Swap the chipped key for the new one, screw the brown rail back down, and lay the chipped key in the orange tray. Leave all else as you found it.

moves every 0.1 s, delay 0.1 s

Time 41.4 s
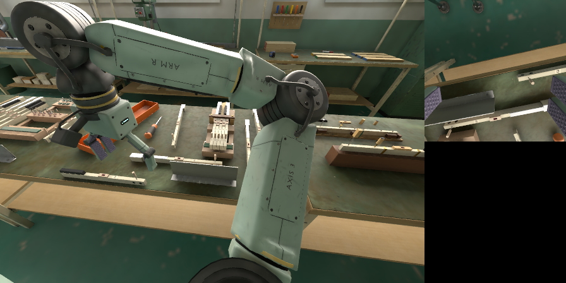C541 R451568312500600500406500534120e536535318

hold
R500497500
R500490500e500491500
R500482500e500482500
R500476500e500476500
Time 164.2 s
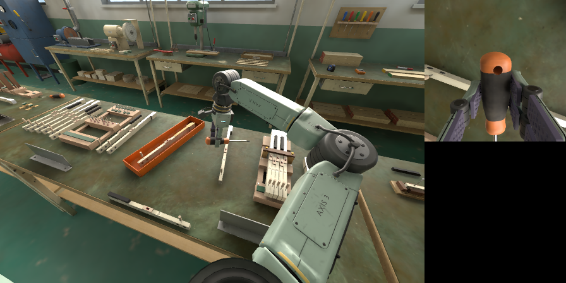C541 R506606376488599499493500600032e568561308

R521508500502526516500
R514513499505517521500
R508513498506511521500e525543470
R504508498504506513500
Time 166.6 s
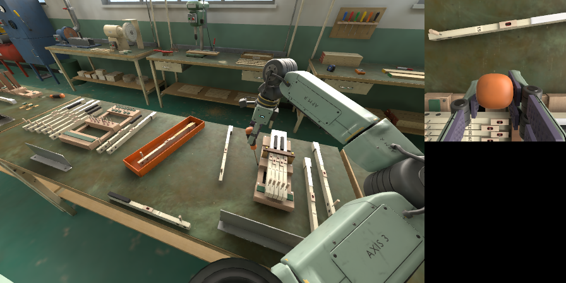C541 R540594367487599505533500594032e584557286

R527499491496500491500
R525502491496500491500
R517503494
hold
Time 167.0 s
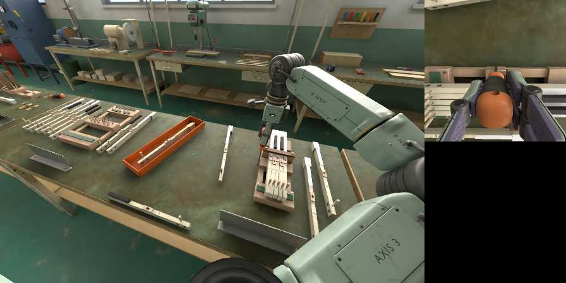C541 R550592364499600501534500594032e584553283

hold
hold
R500504501500500500490
hold
hold
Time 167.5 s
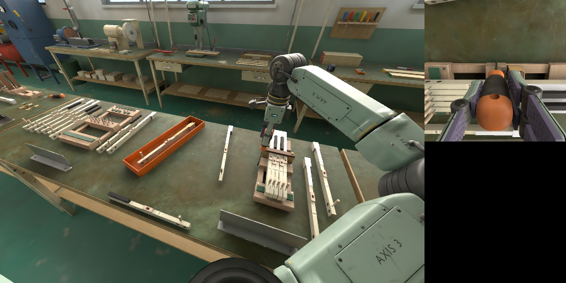C541 R551592363500600500534500594031e584552282

hold
hold
hold
R498484501
R498465502500498499500
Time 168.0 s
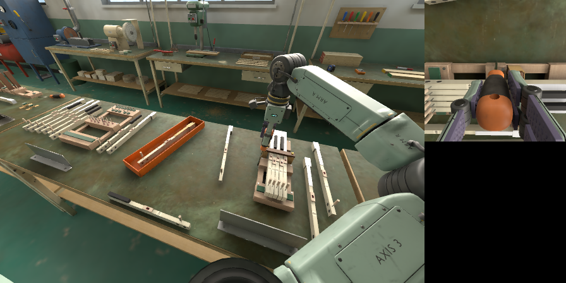C541 R551592363500600500534500594031e584552282

R502458504500486499500
R508466506500473500500
R513475509500461501500
R515479510500453500500e492491507
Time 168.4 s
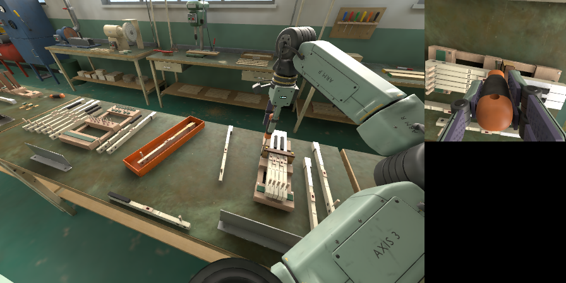C541 R552577365500600500508500600031e580547284

R516481511500451499500e491489507
R515482510501452499500e492493508
R513490508500456500500
R509498505500463500500
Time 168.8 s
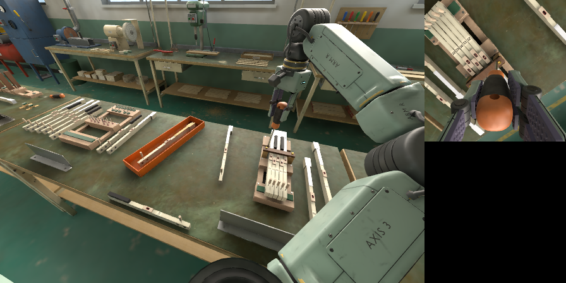C541 R559569369500600500442500582031e577544288

R504501503500479500500
hold
hold
hold
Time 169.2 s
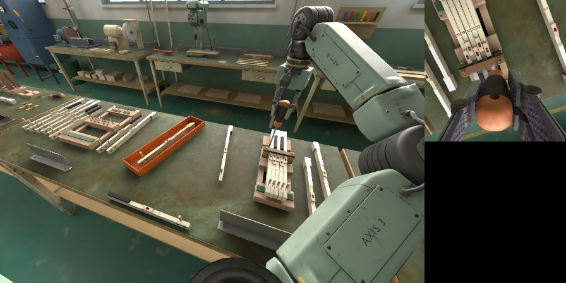C541 R561569370500600500423500564031e576545290

R497504503500518500500
R493507506500533500500
R494507505500526500500
R497506500501510500500
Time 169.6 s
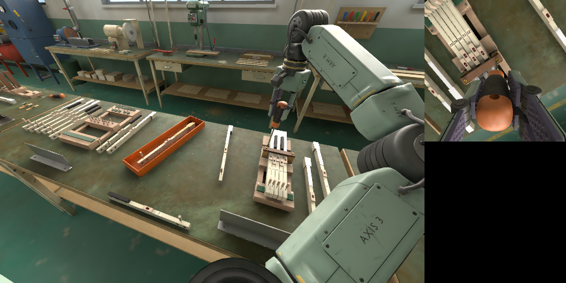C541 R559571372500600500444500583031e576545290

R500505498501502500500
R500505499
hold
hold
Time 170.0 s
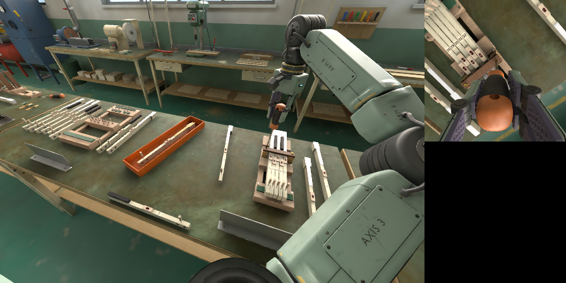C541 R559573372500600501448500585031e577545290

hold
R501502502499523501500
R500502501499547501500
R499502500500558500500
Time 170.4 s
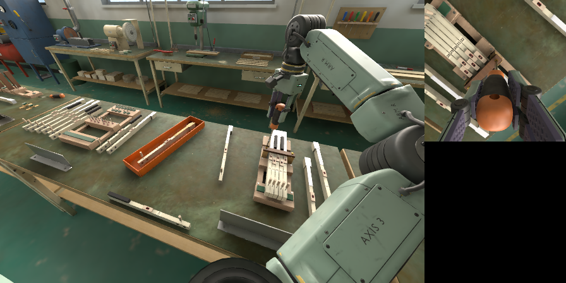C541 R559573372499600500467500594031e576545290

R498502500500559499500
R499502500500560500500
R499502500500559500500
R499502501500560500500
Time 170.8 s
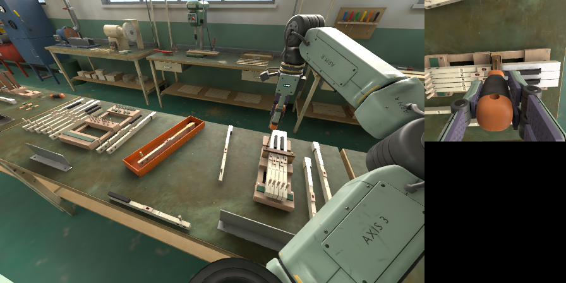C541 R558573372500600500548500587031e575541288

R499502501500560500500
R499502501500559500500
R499502501500560500500e499497499
R499502501500558500500
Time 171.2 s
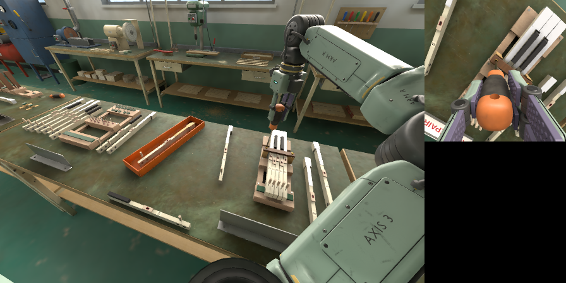C541 R558573372500600500598500520031e573536286

R500502503499559500500e500503503
R500502503499560500500
R500502501500560500500e500500500
R501502501500560500500e502503499
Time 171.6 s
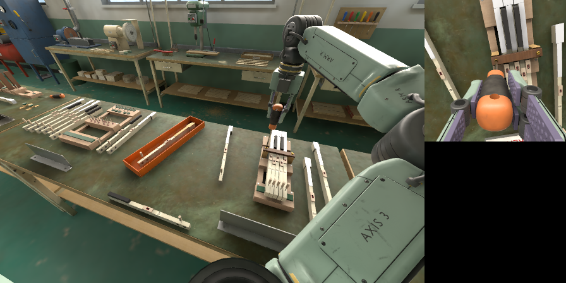C541 R558573373500600499580499440031e573536287

R501502502500559500500
R500502501500559500500e501503502
R501502501500560500500
R503502501500558501500e501501499
